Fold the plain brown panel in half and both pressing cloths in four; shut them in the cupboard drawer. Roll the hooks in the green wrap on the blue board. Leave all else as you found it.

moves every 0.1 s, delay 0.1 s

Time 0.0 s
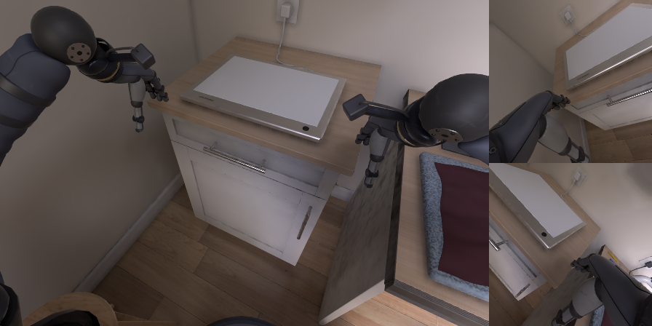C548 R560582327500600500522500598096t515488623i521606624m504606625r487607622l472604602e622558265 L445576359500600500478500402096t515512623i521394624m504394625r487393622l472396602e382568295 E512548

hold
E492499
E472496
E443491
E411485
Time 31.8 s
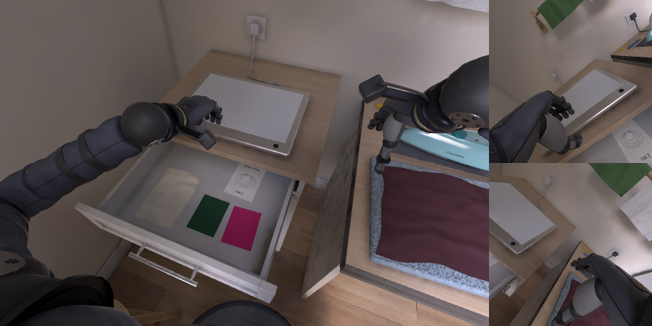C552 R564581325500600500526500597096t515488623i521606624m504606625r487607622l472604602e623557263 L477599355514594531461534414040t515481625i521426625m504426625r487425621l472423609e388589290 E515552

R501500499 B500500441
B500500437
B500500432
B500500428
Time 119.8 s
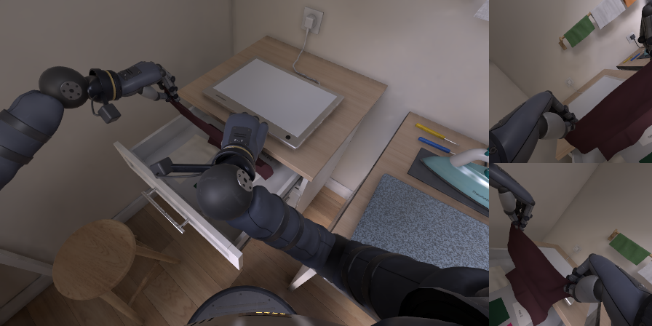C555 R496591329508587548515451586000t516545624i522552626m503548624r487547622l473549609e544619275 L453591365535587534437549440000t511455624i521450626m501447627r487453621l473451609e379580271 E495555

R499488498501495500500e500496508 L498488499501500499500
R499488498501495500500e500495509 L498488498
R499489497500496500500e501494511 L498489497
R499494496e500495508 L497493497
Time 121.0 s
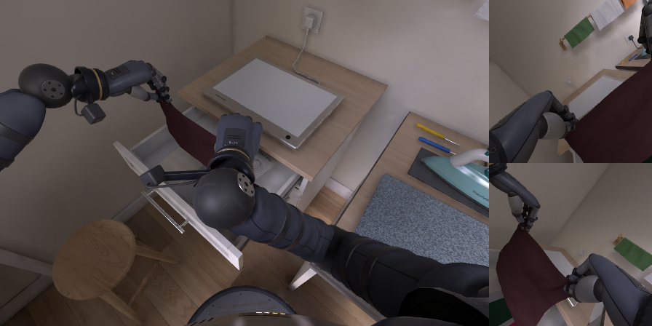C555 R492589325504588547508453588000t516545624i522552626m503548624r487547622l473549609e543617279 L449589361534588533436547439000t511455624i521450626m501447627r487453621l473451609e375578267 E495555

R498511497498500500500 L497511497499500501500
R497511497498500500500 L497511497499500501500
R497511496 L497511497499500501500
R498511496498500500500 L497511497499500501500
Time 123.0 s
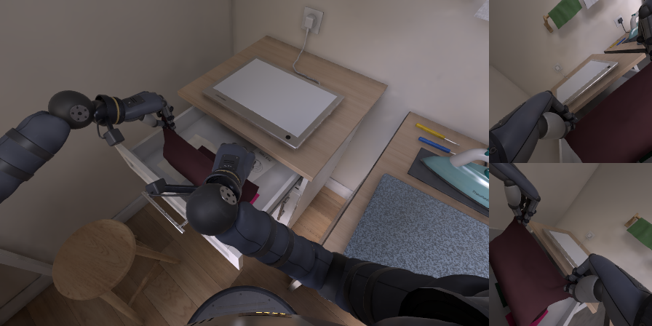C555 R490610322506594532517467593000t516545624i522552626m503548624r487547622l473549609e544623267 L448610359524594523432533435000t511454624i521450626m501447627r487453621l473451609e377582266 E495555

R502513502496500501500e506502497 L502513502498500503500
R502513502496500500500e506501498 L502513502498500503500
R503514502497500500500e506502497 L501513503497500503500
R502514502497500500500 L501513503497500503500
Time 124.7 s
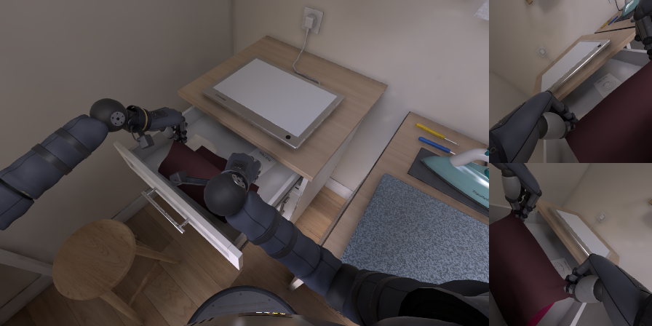C555 R494630328503599514524486596000t516545624i522553626m502549625r487547622l473549609e548625261 L451631364511599510429515431000t511454624i521450626m501447627r487453621l473451609e387587276 E495555

R506517507496503500500e503500501 L504516507498500503500
R505517507495503501500e503499501 L505516507498500503500
R505516508495503502500 L504514507496500504500
R505514508494502502500 L504513507495500505500
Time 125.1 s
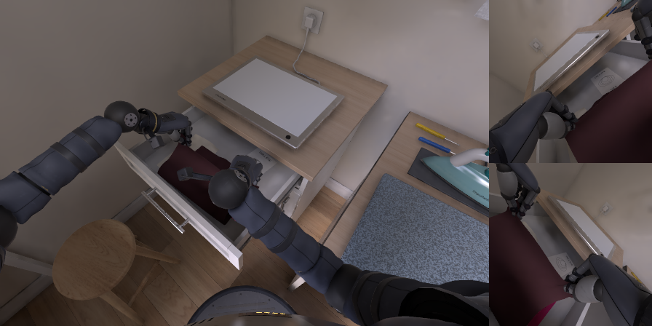C555 R496637330502600509527491596000t516545624i522553626m502549625r487547622l473549609e549625262 L453637366507600507428510431000t511454624i521450626m501447627r487453621l473451609e391588279 E495555

R506513508493502502500 L505512507495499506500
R506513508493502502500 L505513507495499505500
R505514508493502502500 L505512508496499505500
R505514508493502502500 L504512508496499505500t509462477i497524487m504515491
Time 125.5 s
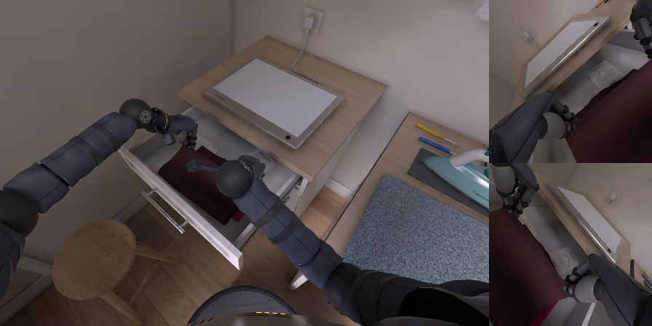C555 R498643334499600500530501595000t516545624i522553626m502549625r487547622l473549609e549625262 L454643369500600499429499430000t511454624i521450626m501447627r487453621l473451609e397588285 E495555

R505513508493502502500 L504512507495499505500t510461476i497525487
R505513508493502502500 L505512507495499505500t508465480i497523488m502515491
R506514508493502502500 L505513507495499506500t508462477i496525487m496517491
R506514507493502502500 L504513507495499506500t509460475i496526486m497518490
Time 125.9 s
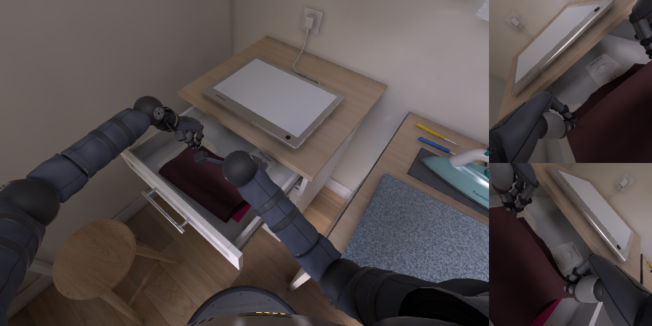C555 R499648337496599490533511594000t516545624i522553626m502549625r487547622l473549609e547624264 L456648371493599492430489429000t512453624i522450626m508445628r487453621l473451609e405588290 E495555

R505514506494502502500 L503512507496499505500t509463477i496524487
R503513505494502502500 L502512506496500504500t509462477i496525487
R503513504494502502500e502498507 L502512504496500504500t510460475i496526486
R503513504494503502500e505498509 L503511504496499504500
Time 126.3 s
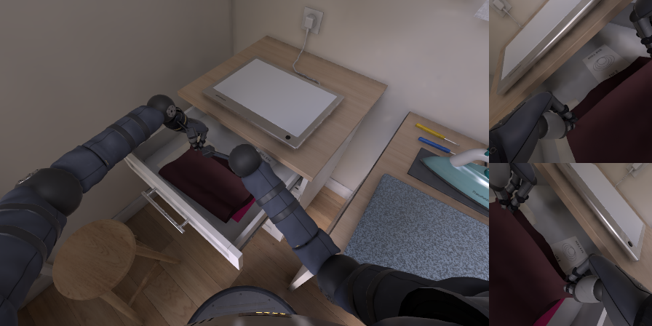C555 R501653339492598481535521591000t516545624i522553626m502549625r487547622l473549609e546623266 L457654374486598485432479430000t511453623i522450626m505445628r487453621l473451609e414587295 E495555

R504513504494503502500e506497509 L503512505496499504500
R504513504494502502500e505497508 L503512505496500504500
R504513505495502502500e505497508 L502512505496500504500t509464479i496524488m500518491
R503513504495503502500e504497508 L502511504497499504500t510461475i496526486m500519490
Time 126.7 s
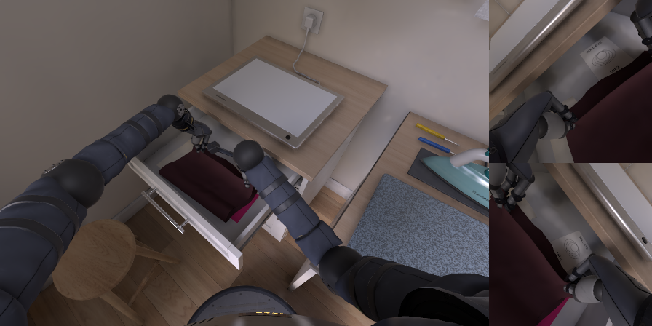C555 R502658341489596473537529588000t516545624i522553626m502549625r487547622l473549609e548622270 L458659375480596479434471431000t511453623i522450626m505445628r487453621l473451609e423586299 E495555

R502508502496502502500 L501506502498499503500
L500502501t509463478i496524488m499518490
Lt507469483i497520490m499516491
R501501499 Lt508465480i496523488m500517490
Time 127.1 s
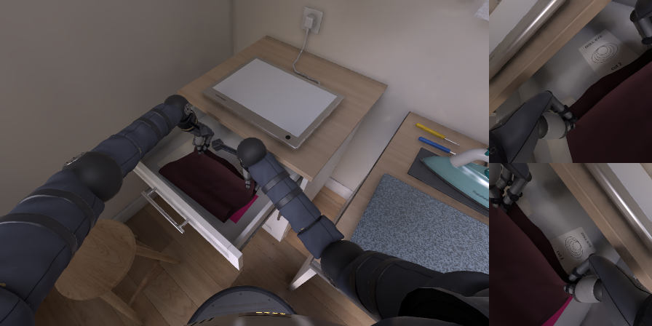C555 R502661342485594469539535586000t516545624i522553626m502549625r487547622l473549609e549621272 L459662376476594475436466431000t511453623i522450626m505445628r487453621l473451609e431584301 E495555

Lt510462477i496525487m501518490
Lt511460475i496526486
Lm504518490
Lt510461475
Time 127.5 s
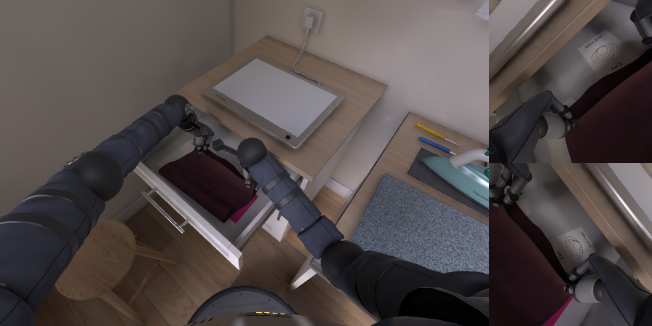C555 R502662342485594469539535586000t516545624i522553626m502549625r487547622l473549609e549621272 L459662376476594475436466431000t511452623i522450625m504445628r487453621l473451609e431584302 E495555

hold
hold
Rt505536478i496475488m502491495r500502500l499502500 Lt510466480i496521489m502515491r500498501l499498500
Rt501513492i498492496m501503499r499512501l498511501 Lt507488493i498504497m501502496r500490501l497490501
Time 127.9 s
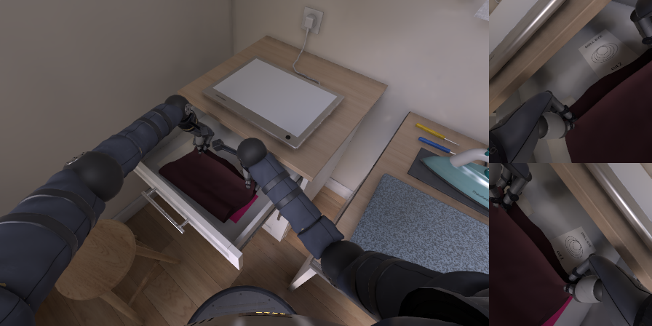C555 R502662342485594469539535586000t516545624i522553626m502549625r487547622l473549609e549621272 L459662376476594475436466431000t510452623i522450625m503445628r487453621l473451609e431584302 E495555

Rt500486500i499511499m501517501r499521501l498518501 Lt505516501i499485500m502489498r499480501l498480501
Rt499476501i499518500m501519501r500518500l500521500 Lt505527502i500479500m502489497r500479500l500479500
Rt500473501i499521499m502520500r501513499l501514499 Lt505530502i499479499m502485498r501486499l501488499
Rt499484500i500512499m501510500r501508499l502508499 Lt501517501i499488500m500491500r501492499l501492499
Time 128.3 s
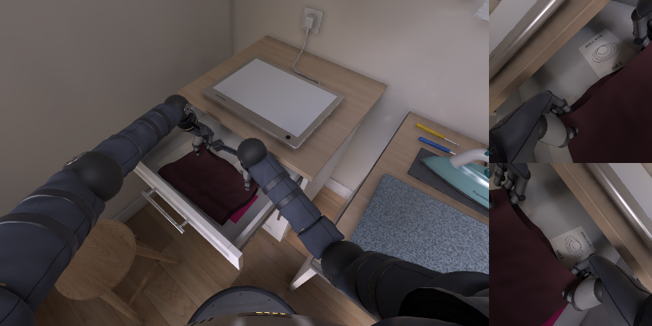C555 R503662342486594469539535585021t515530624i521566626m503565625r487567622l471569610e549621272 L459662376476594475436466431021t515470624i522434625m504434625r487432622l471431610e431584302 E495555

Rt500495500i500503499l501504499 Lt500505500i499497500l501496499
Rt500501500r500502500 Lt500499500l501497500
R500495501502500499500e504499503 L500495500501500499500
R500488500504499498500i500499500e507498505 L500488500502500497500
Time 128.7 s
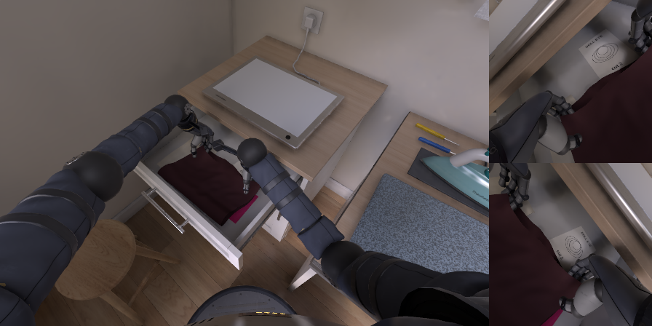C555 R503662342486594469539534586037t515521624i521573625m504573625r487573621l472575609e549621272 L459662376477594475436466431037t515480624i521427625m504427625r488427621l472425609e431584302 E495555

R500482500505499498500 L499482499504501496500
R499480499505499498500 L499480499504500496500
R500480499505499498500 L499480499504500496500
R500481499505499498500 L500481500504500496500
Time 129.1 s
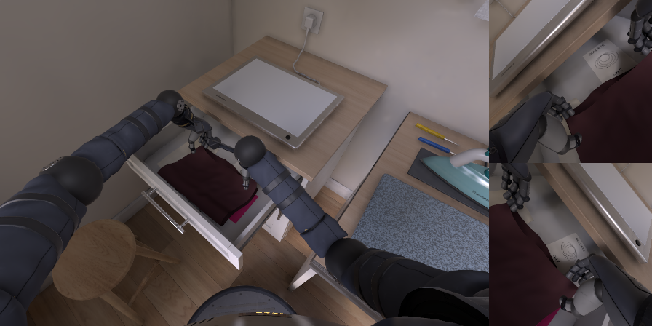C555 R503654342489596476538527588036t515521624i521572625m504573625r487573622l472575609e551621274 L459654377482596481434473430037t515479624i521428625m504427625r488427621l472425609e422585300 E495555

R500481500505499497500 L499481500504500496500
R500481499505499497500 L499481500504500496500e482496496
R504478495507497498500 L497479499505500495500
R510474486509494498500 L495476497507499493500
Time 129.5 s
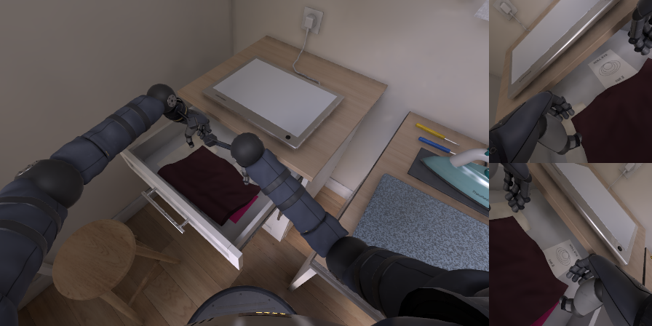C555 R503646342493598483538518591036t515521624i521572625m504573625r487573622l472575609e552620274 L459646377487598487433482428037t515479624i521428625m504427625r488427621l472425609e414584297 E495555

R515470479511493497500 L493475495508498492500
R517470477511492497500e528502490 L492474493509499492500
R517470477511492497500e529500492 L491474494509499492500
R517471478511492497500 L491475495508499492500
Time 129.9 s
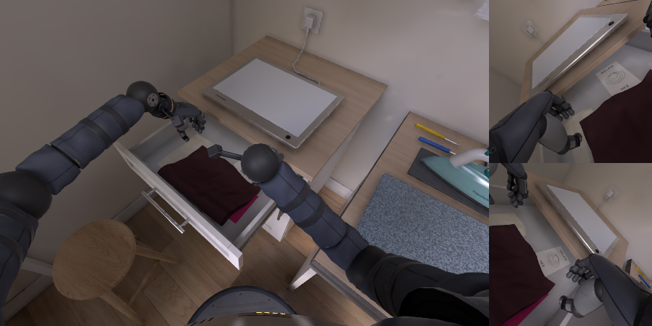C555 R510632333499600501527499596036t515521624i521572625m504573625r487573622l472575609e564622270 L455634375500600501433501426037t515479624i521428625m504427625r488427621l472425609e399584289 E495555

R517470478511492497500 L492475495508499492500
R517470478510492497500 L492475494508498492500
R517470478510493498500 L492475494509498492500
R517471478511493497500 L492475494509499492500
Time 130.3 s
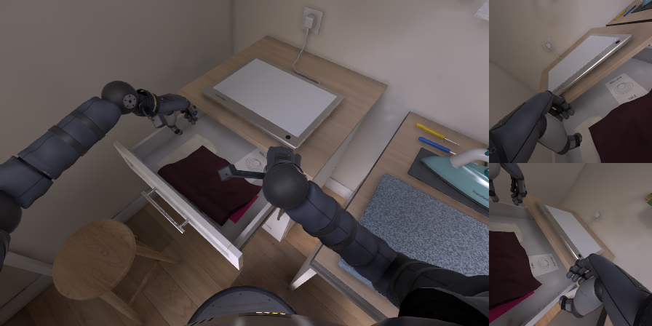C555 R517620325501599516516484597036t515521624i521572625m504573625r487573622l472575609e573621267 L453624374510599512435516425037t515479624i521428625m504427625r488427621l472425609e392584283 E495555

R513478483509494498500 L494480496507499494500
R506489491504497499500 L497491498
hold
hold
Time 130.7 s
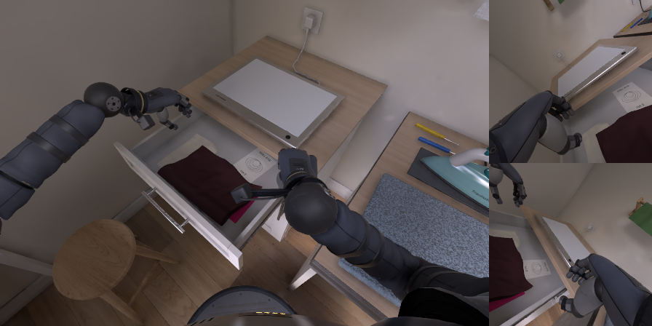C555 R521612320502597526509474596036t515521624i521572625m504573625r487573622l472575609e581620264 L451618372517597520438526426037t515479624i521428625m504427625r488427621l472425609e387584278 E495555

hold
R500500500
hold
L501499500
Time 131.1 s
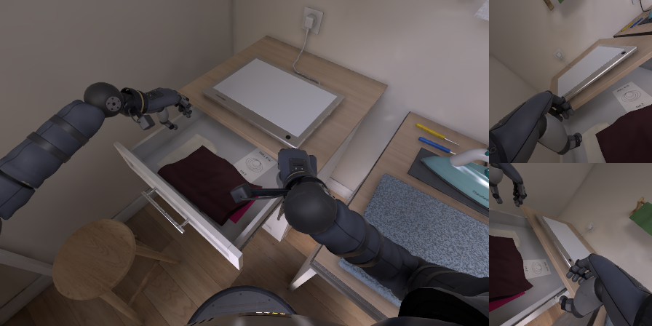C555 R521613320502597526509474596036t515521624i521572625m504573625r487573622l472575609e580620264 L451618372517597520438526426037t515479624i521428625m504427625r488427621l472425609e387584278 E495555

hold
hold
hold
R500499500e503496502 L500498500
R500494500e503492502 L500494500e499492500
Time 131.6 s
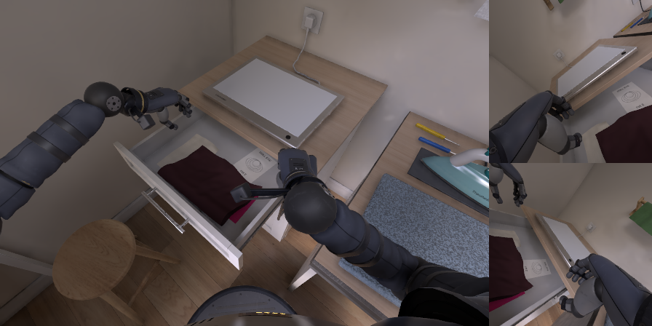C555 R521613320502597526509474596036t515521624i521572625m504573625r487573622l472575609e580620264 L451618372517597520438526426037t515479624i521428625m504427625r488427621l472425609e387584278 E495555

R500488500e502488501 L500489500e499486500
R500482500e500483500 L500483500e499481500
R500477500e499479501 L500477499e499478500
R500473500e498478503 L499472500e499476500
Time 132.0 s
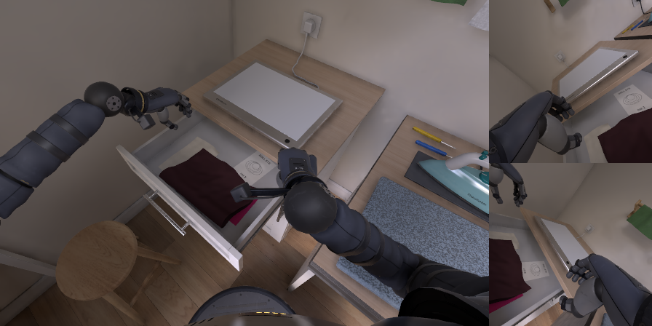C555 R521612320502597526509474596036t515521624i521572625m504573625r487573622l472575609e581620265 L451617372517597520438526426037t515479624i521428625m504427625r488427621l472425609e387585278 E495555

R500474500e498478503 L500473500e499477501
R500477500e499479501 L500477500e500478500
R500479500e501479499 L500480499e500479500
R500479499e501479498 L500480500e500479500
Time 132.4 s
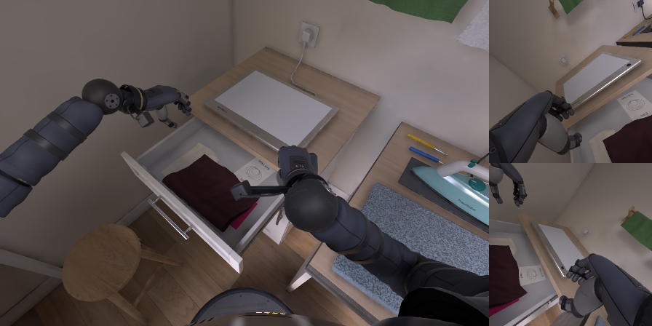C555 R521611320502597526509474596036t515521624i521572625m504573625r487573622l472575609e580620266 L451616372517597520438526426037t515479624i521428625m504427625r488427621l472425609e386584278 E495555

R500478499e500478500 L500477500e500478500
R500478500e500478500 L500477500e500478500
R500478500e501478500 L500478500e500478500
R501478500e501478500 L500479500e500478500
